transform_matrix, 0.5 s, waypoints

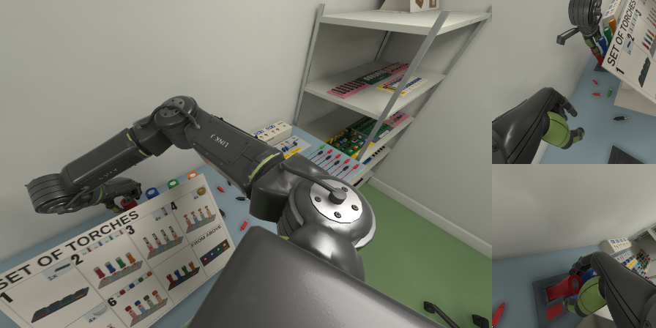R 556 -155 127, 0 -1 -100, 31 -95 1, 41, tips 15 19 124, 24 75 125, 6 75 125, -10 42 58, -22 41 53. L 557 196 231, 0 0 -100, -50 87 0, 13, tips 15 -27 124, 15 -66 125, 7 -44 74, -10 -40 66, -21 -39 60. Base. Head -59 44. Camera 67 -69 618, 37 -62 -70, -86 -51 0
right matrix: 0.952 0.306 -0.005 0.556 0.306 -0.952 -0.008 -0.155 -0.007 0.006 -1.000 0.127; gripper: 0.041; thumb: 0.015 0.019 0.124; index: 0.024 0.075 0.125; middle: 0.006 0.075 0.125; ring: -0.010 0.042 0.058; little: -0.022 0.041 0.053
left matrix: -0.866 -0.501 0.000 0.557 -0.501 0.866 -0.003 0.196 0.002 -0.002 -1.000 0.231; gripper: 0.013; thumb: 0.015 -0.027 0.124; index: 0.015 -0.066 0.125; middle: 0.007 -0.044 0.074; ring: -0.010 -0.040 0.066; little: -0.021 -0.039 0.060
base: 0.000 0.000 0.000
head: -1.031 0.769

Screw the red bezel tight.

right matrix: 0.280 0.960 -0.008 0.557 0.960 -0.280 -0.005 -0.158 -0.007 -0.006 -1.000 0.127; gripper: 0.042; ring: -0.010 0.039 0.065; little: -0.022 0.040 0.058
left matrix: -0.865 -0.501 -0.001 0.557 -0.501 0.865 -0.002 0.195 0.001 -0.001 -1.000 0.232; gripper: 0.012; thumb: 0.016 -0.027 0.124
head: -1.029 0.769
